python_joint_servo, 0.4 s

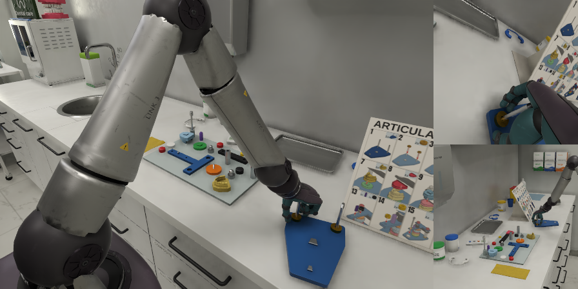R joints 2 41 -18 111 -29 -11 42, 559 -147 30, 5 0 -100, 92 -40 4, 41, tips 15 18 124, 24 73 125, 7 74 125, -10 41 62, -21 38 57. Torso joints 680. Base. Camera -3 -321 549, 68 56 -48, 63 -78 -1
arm.servo_j([0.040, 0.710, -0.315, 1.938, -0.501, -0.195, 0.734])
arm.gripper.move(0.041)
arm.move_thumb(0.015, 0.018, 0.124)
arm.move_index(0.024, 0.073, 0.125)
arm.move_middle(0.007, 0.074, 0.125)
arm.move_ring(-0.010, 0.041, 0.062)
arm.move_little(-0.021, 0.038, 0.057)
torso.move(0.680)
base.move(0.000, 0.000, 0.000)

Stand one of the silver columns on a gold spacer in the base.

arm.servo_j([0.207, 0.499, -0.107, 1.936, -0.594, 0.024, 0.724])
arm.gripper.move(0.039)
arm.move_thumb(0.015, 0.020, 0.125)
arm.move_index(0.024, 0.074, 0.125)
arm.move_ring(-0.010, 0.041, 0.065)
arm.move_little(-0.021, 0.039, 0.058)
